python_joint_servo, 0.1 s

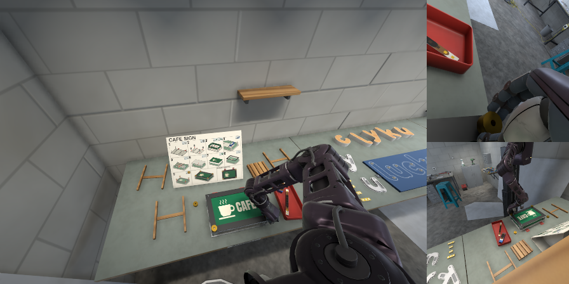R joints 63 60 -123 92 -106 72 10, 256 -392 897, 0 0 -100, -84 -55 0, 22, tips 13 21 105, 20 56 105, 5 55 106, -8 34 56, -18 33 50. Torso joints 877. Base. Head -28 42. Camera 125 -42 1605, 66 -34 -67, -47 -89 0
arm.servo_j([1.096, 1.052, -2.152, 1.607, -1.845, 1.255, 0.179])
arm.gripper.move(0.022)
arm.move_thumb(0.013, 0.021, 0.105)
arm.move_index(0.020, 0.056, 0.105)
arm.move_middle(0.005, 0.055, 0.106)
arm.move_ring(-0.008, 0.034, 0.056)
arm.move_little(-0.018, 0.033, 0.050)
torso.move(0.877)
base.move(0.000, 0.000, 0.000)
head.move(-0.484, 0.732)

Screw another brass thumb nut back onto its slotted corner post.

arm.servo_j([1.130, 1.040, -2.244, 1.703, -2.046, 1.256, 0.121])
arm.gripper.move(0.020)
arm.move_thumb(0.012, 0.020, 0.104)
arm.move_index(0.020, 0.052, 0.106)
arm.move_middle(0.005, 0.051, 0.106)
arm.move_ring(-0.008, 0.034, 0.055)
arm.move_little(-0.017, 0.033, 0.050)
